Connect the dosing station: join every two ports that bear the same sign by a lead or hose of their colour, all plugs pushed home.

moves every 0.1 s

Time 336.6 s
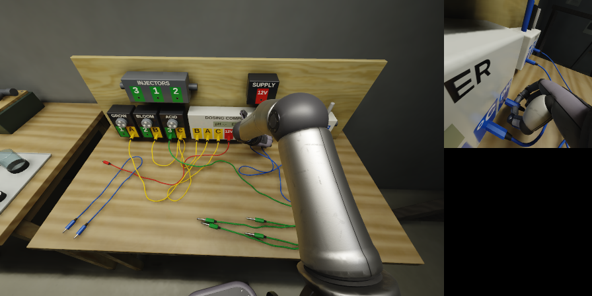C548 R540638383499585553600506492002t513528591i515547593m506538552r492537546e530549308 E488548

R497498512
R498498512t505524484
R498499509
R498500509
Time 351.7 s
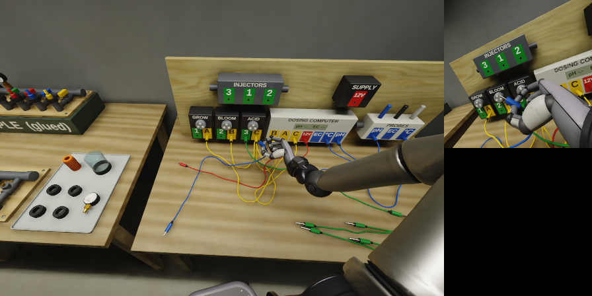C548 R534609351412524542540488591002t516528590i516547592m506538552r492537546e584540282 E488548

R544505509501535500500
R545507507499535498500t502515492i503486491
R545509505497534497500t502517490i504484489
R546510503495534496500t502519489i504483487
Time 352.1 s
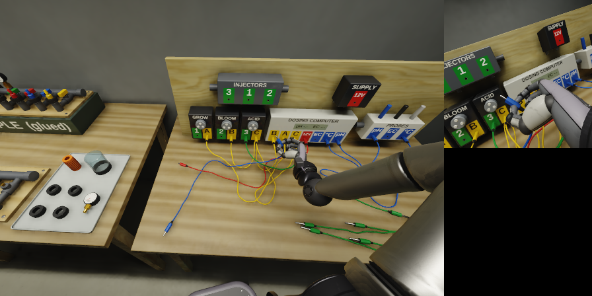C548 R548611355433525570569487571002t516528590i515547592m506538552r492537546e585542282 E488548

R545511501491533496500t503521487i505481485
R546513499488532496500t503523485i505479483
R546515497484531497500
R546517495481529498500
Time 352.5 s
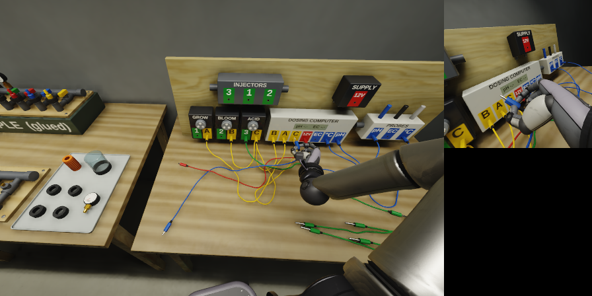C548 R567617356468538587592489538001t516528591i515547592m506538552r492537546e584541282 E488548

R546518493478527500500
R546519492476525502500
R545520491474523504500
R544522492472520506500
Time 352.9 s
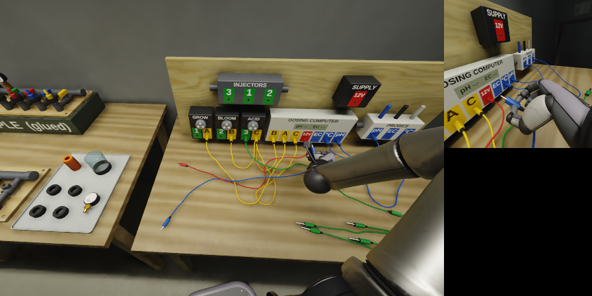C548 R584624353493560579599497511001t516528591i515547592m506538552r492537546e580536283 E488548

R542524498471517507500
R537525507471514508500
R525523519475509506500
R512519528481505504500e471516533
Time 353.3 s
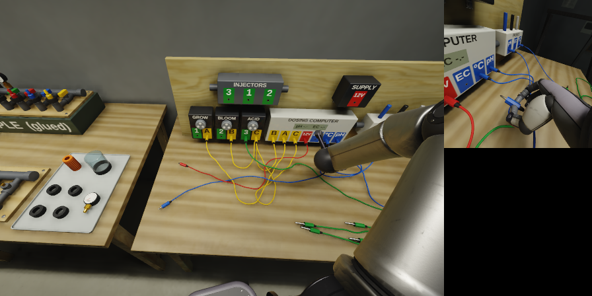C548 R597633354499583556600506493001t516528591i515547592m506538552r492537546e571535290 E488548

R502512524488501502500e482515523
R499506513
hold
Rt502519489i504482486
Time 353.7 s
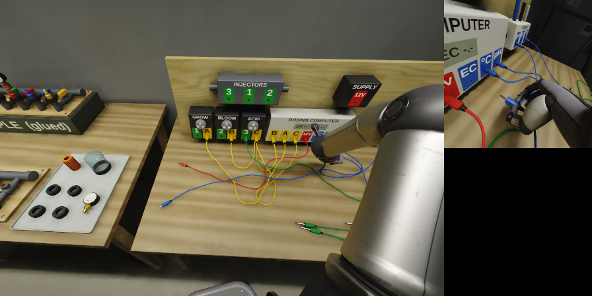C548 R598637360498588547599507492001t516528591i515547592m506538552r492537546e566538295 E488548

Rt501515492i503485490m500501499r500500499
Rt501511495i502489493
hold
Rm500499501r500500501
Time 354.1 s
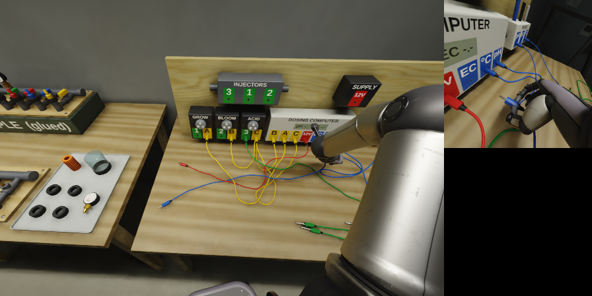C548 R598637359498588547599507492002t515528591i517547592m506539551r492536546e566538295 E488548

hold
R500499502
R501500512498500501500
R502501523497500501500
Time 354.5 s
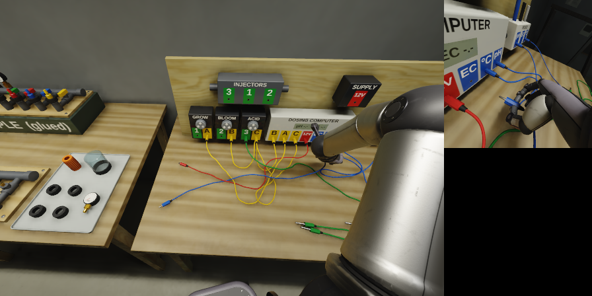C548 R598637360498588547599507492002t515528591i517547592m506538552r492537547e566539296 E488548

R502501530496499501500
R502502531496499500500t502513493i501487491
R502501528t502515492i502485490
R501501523t502517490i502484488
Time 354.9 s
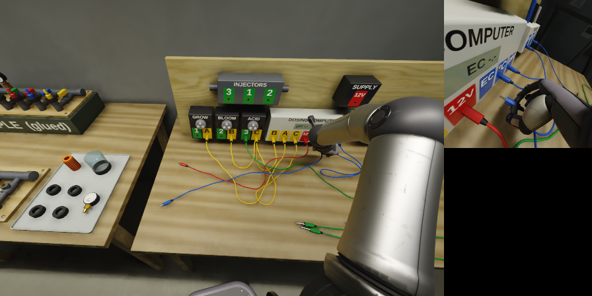C548 R599638371497591542599507492002t515528591i516547592m506538552r492537547e567546299 E488548

R500500514t503519488i504482486
Rt503521487i505481485
Rt503520488
Rt502516491i504485489m500501499r500500499
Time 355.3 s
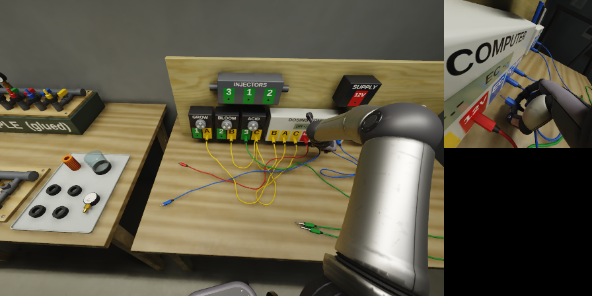C548 R599638374497591542599507492002t516528591i515547592m506538552r492537547e567548301 E488548

Rt501511495i502489493
hold
R500499500501499500500m500500501
R500499502502496500500r500500501
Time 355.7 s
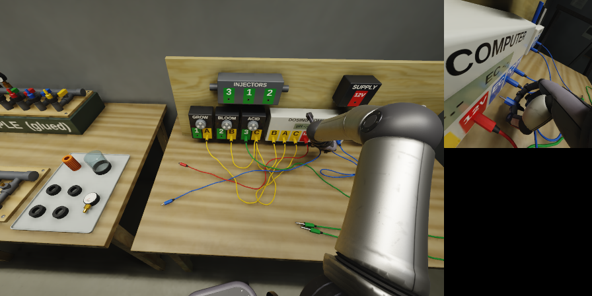C548 R599638374497591542599507492002t516528591i517547592m506539552r492537546e567548301 E488548

R500499504503493500500
R501499506
R500499506
R500499506
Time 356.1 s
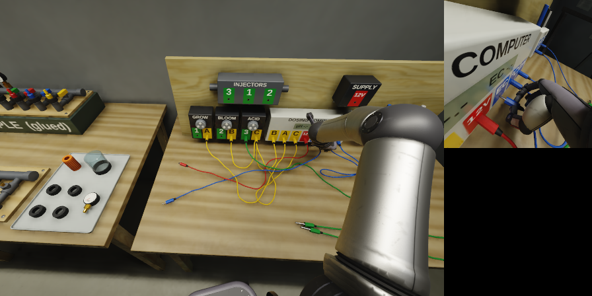C548 R599638377494590544600507498002t515528591i517547592m506538552r492537547e568549301 E488548

R499499504
R499498503t503513493i501487491
Rt504516491i501485489
Rt505518490i503484488
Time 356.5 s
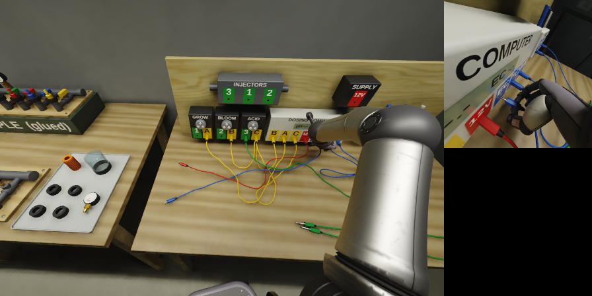C548 R599638377494590544600507499002t514528591i516546592m506538552r492537547e568550301 E488548

Rt505520488i504482487
Rt506522486i505481485
Rt505523485i505480484
hold
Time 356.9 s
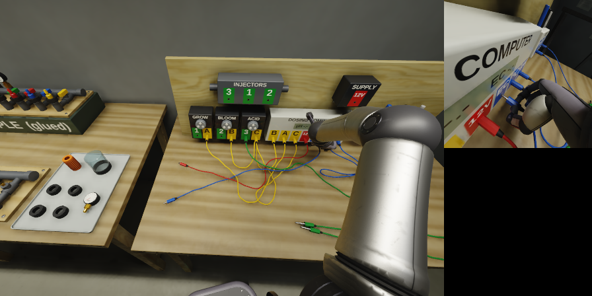C548 R599638377494589544600507499001t515528590i516546592m506538552r492537547e568550301 E488548

hold
hold
hold
hold
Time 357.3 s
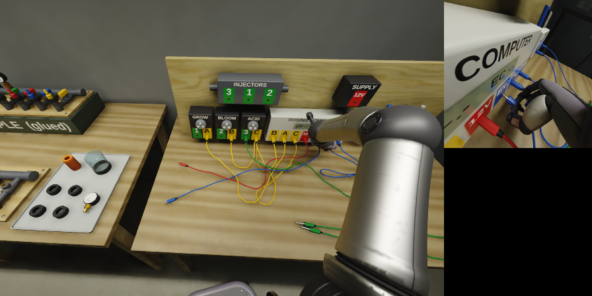C548 R600638377494589544600507499001t515529590i516546592m506538552r492537547e568550301 E488548

hold
hold
hold
hold
hold
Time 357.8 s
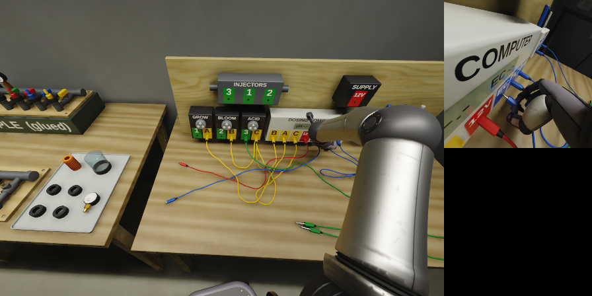C548 R600638377494589544600507499001t515529590i516546592m506538552r492537547e568550301 E488548

R498499499
R498499496
R499500496
Rt503521488i505481485
